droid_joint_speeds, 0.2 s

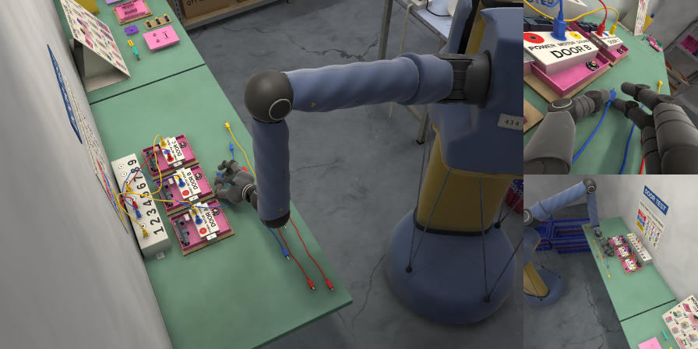R joints -52 129 -27 114 -69 -13 -32, 169 -924 21, -61 -68 -40, -78 46 42, 9, tips 0 -12 175, 15 26 178, -15 13 176. Torso joints 607. Base. Camera 1211 -521 1375, -61 -15 -78, -14 99 -8

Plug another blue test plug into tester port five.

[0.00, 0.00, 0.00, 0.00, 0.00, 0.00, 0.00, 1.00, 0.000, -0.007, 0.004, 0.000, 0.000, 0.000, 0.000, 0.000, 0.000, 0.000, 0.000, 0.000, 0.00]
